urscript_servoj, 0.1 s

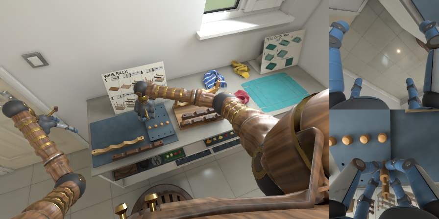R joints 34 51 -93 90 51 -87 16, 639 -63 73, 0 0 -100, 74 67 0, 15, tips 0 -17 177, 18 -1 178, 0 18 178, -17 0 177. L joints 17 22 8 91 -3 -113 64, 638 480 124, 0 0 -100, 0 -100 0, 195, tips 0 110 179, 110 0 179, 0 -110 179, -110 0 179. Torso joints 549. Base. Head -18 56. Camera 106 -20 941, 53 -17 -83, -30 -95 0
servoj([0.5877, 0.8883, -1.6285, 1.5728, 0.8839, -1.5208, 0.2811]) # right
rq_move(235) # right
set_thumb([0.000, -0.017, 0.177]) # right
set_index([0.018, -0.001, 0.178]) # right
set_middle([0.000, 0.018, 0.178]) # right
set_ring([-0.017, 0.000, 0.177]) # right
servoj([0.3017, 0.3868, 0.1403, 1.5863, -0.0565, -1.9667, 1.1166]) # left
rq_move(0) # left
set_thumb([0.000, 0.110, 0.179]) # left
set_index([0.110, 0.000, 0.179]) # left
set_middle([0.000, -0.110, 0.179]) # left
set_ring([-0.110, 0.000, 0.179]) # left
set_torso([0.549])
set_base([0.000, 0.000, 0.0000])
set_head([-0.3072, 0.9788])

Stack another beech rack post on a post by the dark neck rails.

servoj([0.6229, 0.9047, -1.6184, 1.6341, 0.9000, -1.5661, 0.2868]) # right
rq_move(255) # right
set_thumb([0.000, -0.005, 0.170]) # right
set_index([0.000, 0.001, 0.167]) # right
set_middle([0.000, 0.000, 0.167]) # right
set_ring([0.000, 0.000, 0.167]) # right
servoj([0.3015, 0.3861, 0.1403, 1.5880, -0.0565, -1.9674, 1.1168]) # left
set_base([0.000, 0.000, -0.0001])
